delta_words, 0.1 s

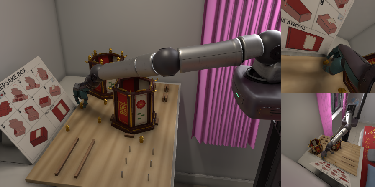R -292 657 1101, -7 100 6, -77 -10 63, 17, tips 15 24 124, 15 69 126, 6 44 74, -10 40 66, -22 39 60. Base. Camera 696, 0 48 88, 100 0 0

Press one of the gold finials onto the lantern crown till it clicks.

R close 8t500506500i500495500m500500500r500500500l501500500 B500500500
